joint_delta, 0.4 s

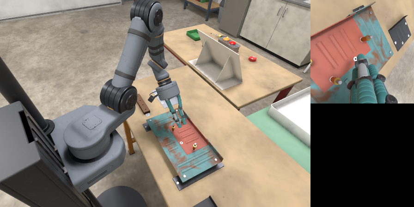R joints -13 -6 34 138 -72 51 58, 444 -69 144, -5 -64 -77, 7 -77 64, 21. Torso joints 879. Base. Camera 28 -405 802, 44 55 -71, 78 -62 -1

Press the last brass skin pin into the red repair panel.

R376440531481570480410500 B500500500
